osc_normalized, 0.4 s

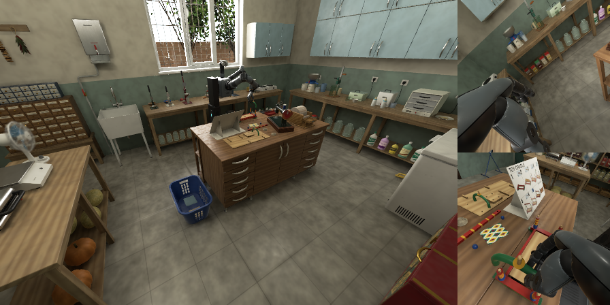R 294 -411 237, 21 -34 -91, -98 -7 -20, 10, tips 17 32 123, 25 58 124, 6 58 124, -13 42 57. L 618 175 410, 0 0 -100, -100 0 0, 96, tips 17 13 122, 29 -106 123, 6 -107 125, -18 -107 121. Base. Camera -1191 -2324 895, 42 74 -53, 86 -50 -2

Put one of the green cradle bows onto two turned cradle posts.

[0.027, 0.057, -0.130, 0.000, 0.000, 0.000, 1.00, 0.000, 0.000, 0.000, 0.000, 0.000, 0.000, 0.000, 0.000, 0.000, 0.000, 0.000, 0.000, 0.000, 0.000, 0.000, 0.000, 0.000, 0.000, -1.00, 0.000, 0.000, 0.000, 0.000, 0.000, 0.000, 0.000, 0.000, 0.000, 0.000, 0.000, 0.000, 0.000, 0.000, 0.000]
